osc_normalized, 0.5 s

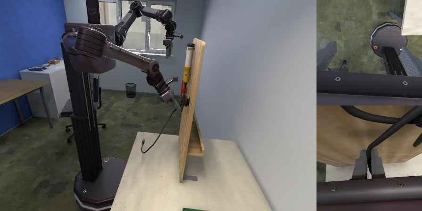R 616 -169 369, 67 8 -74, 13 -99 0, 6. L 464 327 562, 0 0 -100, 0 -100 0, 110. Base. Camera 651 -983 760, -16 89 -43, 98 21 6

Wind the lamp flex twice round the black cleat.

[0.110, -0.552, -0.041, 0.000, 0.000, 0.000, 0.91, 0.000, -0.005, 0.001, 0.000, 0.000, 0.000, -1.00, 0.000, 0.000, 0.000]
